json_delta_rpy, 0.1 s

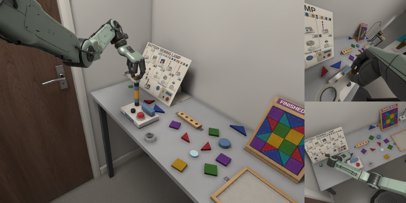R 725 108 223, 0 -3 -100, 1 -100 3, 17, tips 19 38 148, 31 74 149, 7 74 149, -13 52 68. Base. Camera -82 -475 704, 72 43 -54, 52 -85 2

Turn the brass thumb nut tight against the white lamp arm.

{"arm": {"grip": 0.02, "thumb": {"thumb_x": -0.5, "thumb_y": -4.0, "thumb_z": 1.5}, "index": {"index_x": 0.3, "index_y": 1.6, "index_z": 0.5}, "middle": {"middle_x": 0.0, "middle_y": 2.0, "middle_z": 1.0}}}
